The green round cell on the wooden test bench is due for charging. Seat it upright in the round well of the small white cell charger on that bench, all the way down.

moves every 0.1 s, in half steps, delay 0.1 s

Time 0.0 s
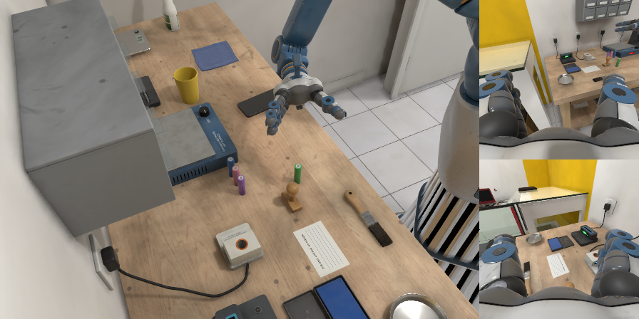C549 R524643405506507400401512495115t500428616i515570617m485570617e557570456 L661639330402507482483506598114t500572616i515429617m485429617e730559344

hold
R501506503504504500500t500505500i500494500m500494500
R504518506513508499500t500511500i500488500m500488500
R505526509521512498500t500511500i500489500m500489500
R505528509528516497500t500510499i500490499m500490499
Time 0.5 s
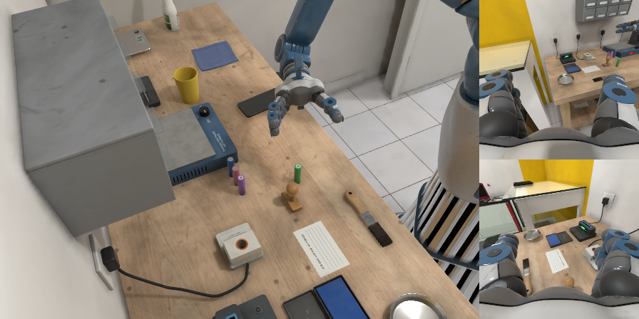C549 R525646406500516401401512502101t500437617i515560618m485560618e558568455 L661639330402507482483505598114t500572616i515429617m485429617e730559344

R505528509530520496500t500510499i500490499m500490499
R506526507529520498500t500511500i500489500m500489500
R506524507529518498500t500511500i500488500m500488500
R503522508530518496500t500512500i500488500m500488500
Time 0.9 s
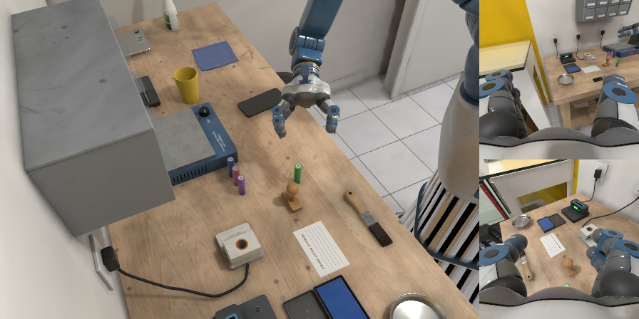C549 R526651407488535407402512517081t500447616i515551617m485551617e562562454 L661639330402507482483505598114t500572616i515429617m485429617e730559344

R504520506530518496500t500511500i500488500m500488500
R505520504531518499500t500511500i500488500m500488500
R504520506531518499500t500507500i500495500m500495500
R502520505530518496500t500508499i500494499m500494499
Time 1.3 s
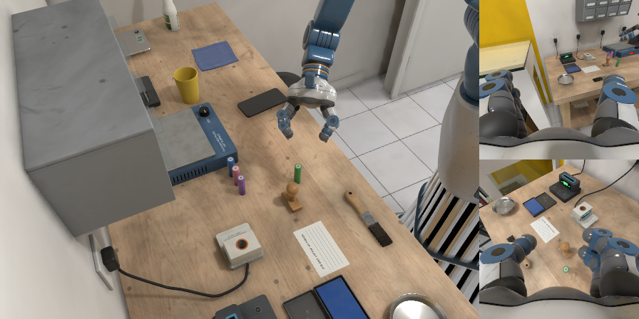C549 R527657409475558423407508535054t500460616i515537618m485537618e569553450 L661639330402507482483505598114t500572616i515429617m485429617e730559344

R502520505529518498500t500503500i500497500m500497500
R502520505529520498500t500504499i500497499m500497499
R502522505530520496500t500512496i500490497m500490497
R503522503529518498500t500502500i500498500m500498500
